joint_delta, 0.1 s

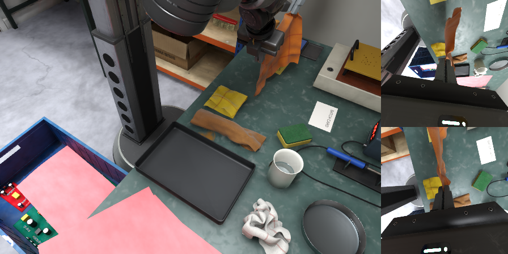R joints 72 15 -103 98 -50 -15 75, 443 8 246, 0 40 -92, 100 0 0, 2. L joints 83 40 -103 106 -61 5 38, 453 196 312, -14 -31 -94, 89 -45 2, 3. Torso joints 945. Base. Camera 637 -634 741, -35 51 -79, 83 56 0

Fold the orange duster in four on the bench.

R526475493504460502546498 L480537512517526485537499
